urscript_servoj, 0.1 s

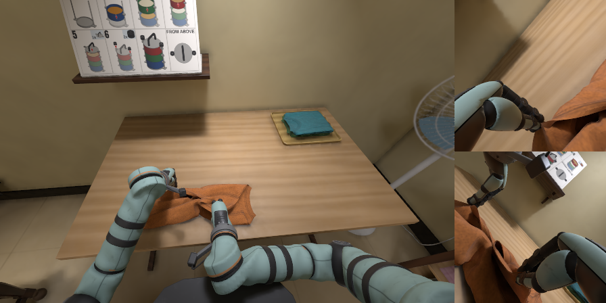R joints 29 18 -74 122 3 -122 116, 356 -3 856, 47 -1 -89, 89 0 47, 0, tips 14 32 105, 18 40 105, 4 40 106. L joints 18 12 -18 115 34 -107 60, 465 153 836, 0 0 -100, -100 0 0, 0, tips 11 -39 105, 20 -41 105, 4 -39 105. Torso joints 258. Base. Head -5 42. Camera 131 -7 1383, 66 -7 -75, -9 -100 1
servoj([0.5104, 0.3180, -1.2905, 2.1331, 0.0599, -2.1299, 2.0296]) # right
rq_move(255) # right
set_thumb([0.014, 0.032, 0.105]) # right
set_index([0.018, 0.040, 0.105]) # right
set_middle([0.004, 0.040, 0.106]) # right
servoj([0.3165, 0.2173, -0.3120, 2.0134, 0.5897, -1.8613, 1.0438]) # left
rq_move(255) # left
set_thumb([0.011, -0.039, 0.105]) # left
set_index([0.020, -0.041, 0.105]) # left
set_middle([0.004, -0.039, 0.105]) # left
set_torso([0.258])
set_base([0.000, 0.000, 0.0000])
set_head([-0.0883, 0.7333])

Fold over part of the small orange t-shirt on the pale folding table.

servoj([0.5132, 0.3115, -1.2726, 2.1457, 0.0701, -2.1399, 2.0111]) # right
set_thumb([0.014, 0.045, 0.100]) # right
set_index([0.017, 0.035, 0.103]) # right
set_middle([0.004, 0.034, 0.103]) # right
servoj([0.3253, 0.2126, -0.3038, 2.0149, 0.5985, -1.8773, 1.0438]) # left
set_thumb([0.014, -0.052, 0.100]) # left
set_index([0.017, -0.031, 0.101]) # left
set_middle([0.004, -0.036, 0.104]) # left
